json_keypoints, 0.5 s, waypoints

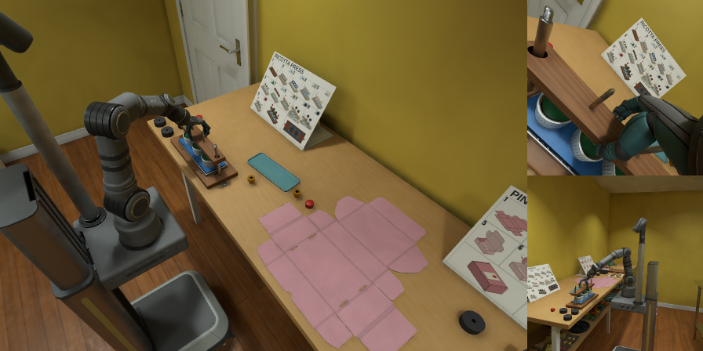R 408 240 999, -1 -1 -100, 100 0 -1, 45, tips 13 11 105, 21 68 105, 6 68 106. Base. Camera 42 -739 1780, 41 58 -71, 82 -58 0
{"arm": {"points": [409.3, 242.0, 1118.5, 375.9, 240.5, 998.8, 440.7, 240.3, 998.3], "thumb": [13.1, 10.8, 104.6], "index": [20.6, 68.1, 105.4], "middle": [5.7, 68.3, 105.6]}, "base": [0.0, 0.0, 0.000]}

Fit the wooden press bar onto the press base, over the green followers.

{"arm": {"points": [409.2, 242.1, 1118.1, 368.8, 240.5, 998.5, 447.3, 240.3, 997.7], "thumb": [12.9, 3.6, 104.8], "index": [19.8, 74.9, 105.5], "middle": [5.8, 74.2, 105.6]}, "base": [0.2, 0.0, 0.000]}
